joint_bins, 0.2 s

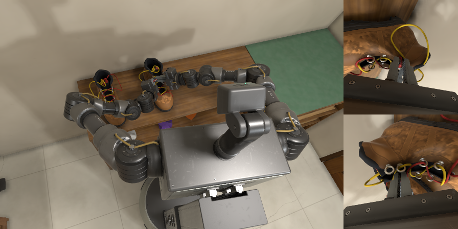R joints 69 15 -99 88 -13 -21 5, 595 97 150, 43 72 -55, -49 -32 -81, 4. L joints 64 36 -115 113 33 -59 7, 579 132 145, 85 -26 -46, 53 33 78, 12. Torso joints 840. Base. Camera -100 242 1196, 41 -16 -90, -16 -98 10

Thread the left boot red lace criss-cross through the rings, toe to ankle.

129 128 128 132 126 118 130 0 128 128 128 128 128 128 128 44 128 128 128 128
